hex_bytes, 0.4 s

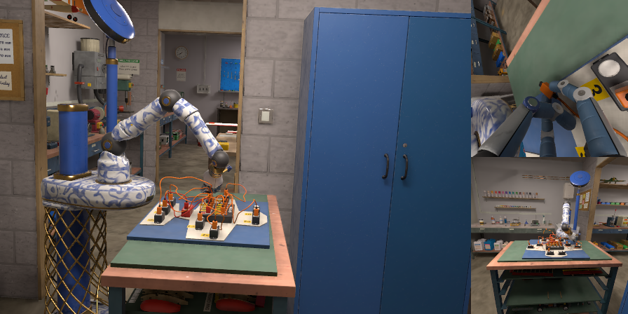R -102 481 2056, -21 69 69, 20 72 -67, 21, tips 0 28 102, 12 1 146, -15 2 148. Base. Camera 555, 1 15 99, 100 -4 0

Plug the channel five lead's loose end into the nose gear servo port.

89C67648B5587CB8DAF4D800800800800800800800800800800800800
